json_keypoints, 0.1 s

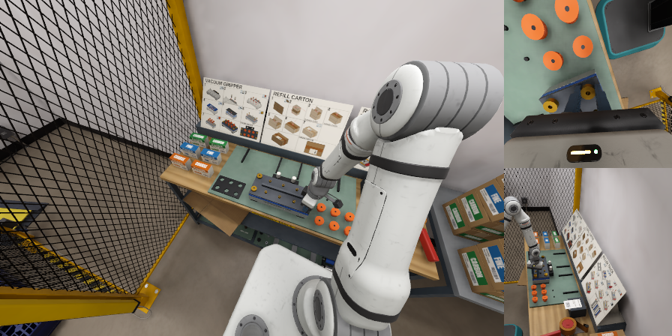R 397 115 877, 0 0 -100, -98 21 0, 25. Base. Camera -9 184 1573, 55 28 -79, 46 -89 0
{"arm": {"points": [397.8, 115.2, 996.6, 419.5, 110.4, 876.6, 375.4, 119.9, 876.7]}, "base": [0.0, 0.0, 0.000]}

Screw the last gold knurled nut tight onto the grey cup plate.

{"arm": {"points": [397.9, 116.1, 997.5, 405.4, 108.8, 877.5, 390.1, 121.7, 877.5]}, "base": [0.2, 0.0, 0.000]}
